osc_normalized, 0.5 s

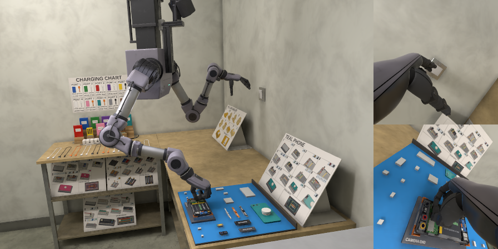R 305 -372 37, 0 0 -100, 99 14 0, 0, tips 16 40 108, 21 50 109, 5 44 71, -11 40 63, -27 38 57. L 480 345 444, 35 24 -91, -93 1 -35, 96, tips 15 12 123, 26 -105 124, 5 -106 125, -16 -106 122, -40 -102 103. Base. Camera 474 -1578 665, -18 96 -22, 98 17 -5

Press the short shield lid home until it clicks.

[-0.020, 0.004, -0.063, 0.005, 0.011, -0.012, 1.00, 0.000, 0.000, 0.000, 0.000, 0.000, 0.000, 0.000, 0.000, 0.007, -0.001, 0.005, 0.000, 0.000, 0.000, 0.000, 0.000, 0.000, 0.000, 0.000, 0.000, 0.000, -1.00, 0.000, 0.000, 0.000, 0.000, 0.000, 0.000, 0.000, 0.000, 0.000, 0.000, 0.000, 0.000, 0.000, 0.000, 0.000, 0.000, 0.000, 0.000]
